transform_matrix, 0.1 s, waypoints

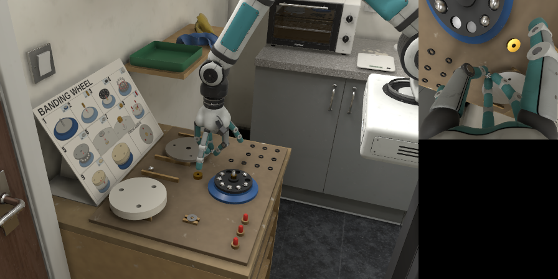R 560 16 922, 0 0 -100, 94 -34 0, 12, tips 0 -14 147, 98 -32 140, 9 11 147, -8 11 147, -99 -32 140. Base. Camera 231 990 1562, 28 -81 -51, -94 -34 2
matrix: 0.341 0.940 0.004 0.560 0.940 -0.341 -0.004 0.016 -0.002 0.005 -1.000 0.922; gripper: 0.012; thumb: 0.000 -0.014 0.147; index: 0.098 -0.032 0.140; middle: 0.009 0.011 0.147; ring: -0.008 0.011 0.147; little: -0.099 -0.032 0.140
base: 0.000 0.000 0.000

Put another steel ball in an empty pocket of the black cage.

matrix: 0.345 0.938 -0.002 0.518 0.938 -0.345 -0.001 0.043 -0.001 -0.002 -1.000 0.922; gripper: 0.000; thumb: 0.000 -0.009 0.144; middle: 0.006 0.008 0.144; ring: -0.005 0.007 0.144; little: -0.099 -0.032 0.139
base: 0.000 0.001 0.000
